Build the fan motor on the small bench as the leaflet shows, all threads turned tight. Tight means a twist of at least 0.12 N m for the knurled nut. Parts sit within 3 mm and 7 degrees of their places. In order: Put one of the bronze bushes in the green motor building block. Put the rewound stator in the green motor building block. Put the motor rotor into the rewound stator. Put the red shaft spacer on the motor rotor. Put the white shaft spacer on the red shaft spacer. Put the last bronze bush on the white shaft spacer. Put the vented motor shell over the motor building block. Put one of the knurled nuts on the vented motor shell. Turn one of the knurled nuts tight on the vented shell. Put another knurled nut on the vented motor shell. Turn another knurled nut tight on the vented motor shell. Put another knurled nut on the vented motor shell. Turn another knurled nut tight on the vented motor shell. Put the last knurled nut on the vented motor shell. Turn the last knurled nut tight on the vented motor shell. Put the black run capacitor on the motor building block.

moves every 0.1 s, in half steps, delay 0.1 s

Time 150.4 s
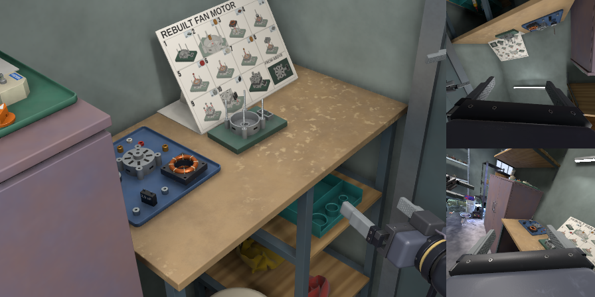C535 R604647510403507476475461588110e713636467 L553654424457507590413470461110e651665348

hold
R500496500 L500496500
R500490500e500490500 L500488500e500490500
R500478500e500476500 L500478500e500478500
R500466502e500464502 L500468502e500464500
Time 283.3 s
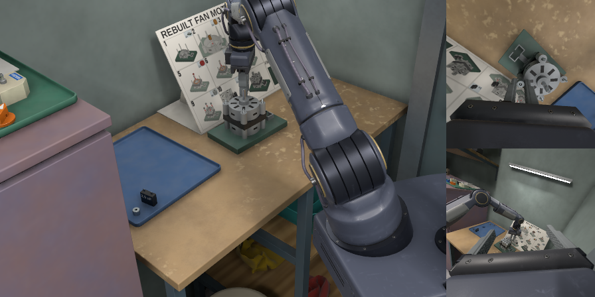C535 R604594543405507531526461588110e673582447 L504690583500600499479500402016e516604511

L500498498500506500500
hold
hold
L500498498500512500500
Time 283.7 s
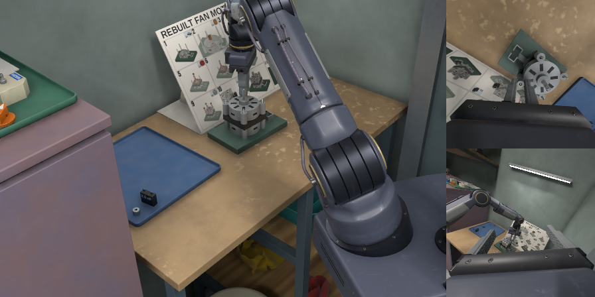C535 R604594543405507531526461588110e673582447 L504690583500600499474500404016e516604510

L500498498500522500500
L500498498500522500500
L500498498500516500510
hold
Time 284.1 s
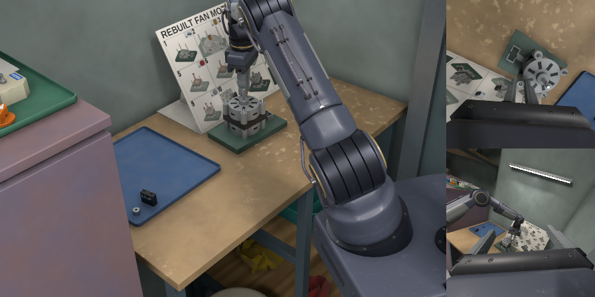C535 R604594543405507531526461588110e673582447 L504690583500600499463499407016e515605510

hold
hold
hold
hold
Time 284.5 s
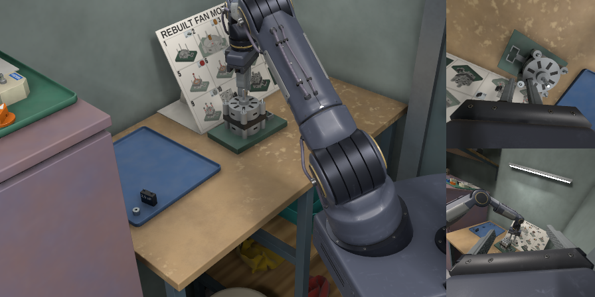C535 R604594543405507531526461588110e673582447 L504690583500600499460499408026e515605510

L500500498502494500500
L500500498500456500500
L500498498500414500500
L500498498500390500500
L502498498500384500500
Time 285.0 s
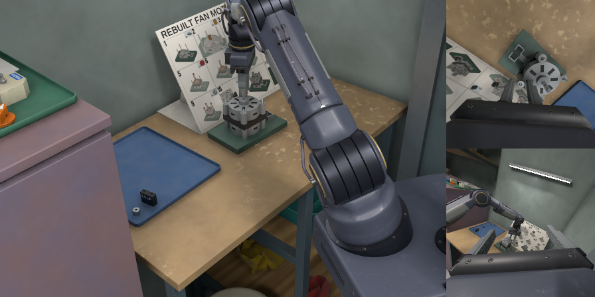C535 R604594543405507531526461588110e673582447 L504691583500600499489500401026e516604511

L500498498500384500500
L500496498500390500500
L500482498502426500500
L499464496504464503500
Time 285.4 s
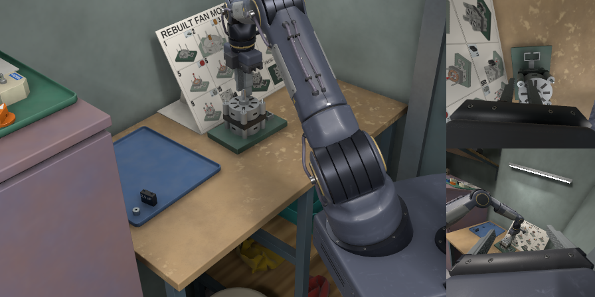C535 R604594543405507531526461588110e673582447 L504690583501600500564500423026e521603512

L490446486512480504500
L478436474517476505500e509444447
L465440456519470505500
L457454442519468505500
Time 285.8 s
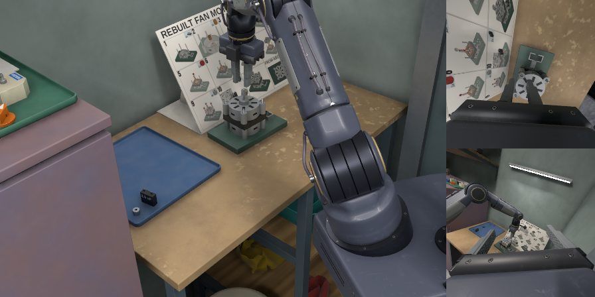C535 R604594543405507531526461588110e673582447 L501681580498600507580506440026e523595505

L448468433519468507500
L443478426519466505500
L441488424517466505500
L440496421515466505500
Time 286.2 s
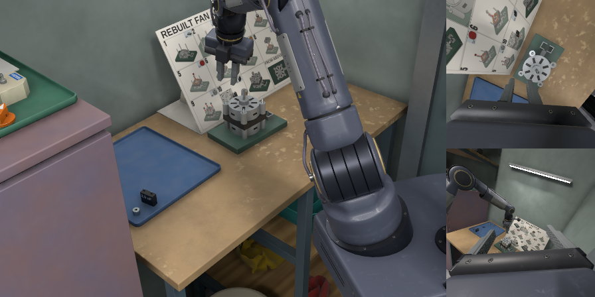C535 R604594543405507531526461588110e673582447 L491674568491598520591516462026e522584489

L440502419513464504500
L437506415512462502500
L435512412510462502500
L436518411506462499500
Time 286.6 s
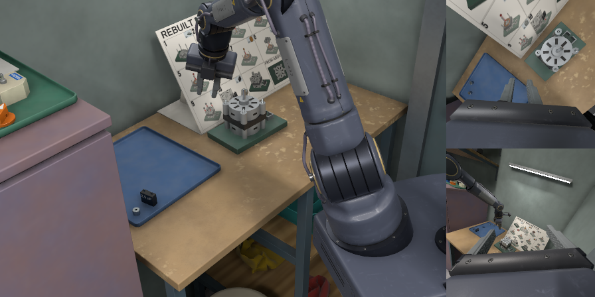C535 R604594543405507531526461588110e673582447 L479674552482595526597521488026e520579476

L437524413503462496500
L439530413501462494500
L439534413499462494500
L443538414497462491500
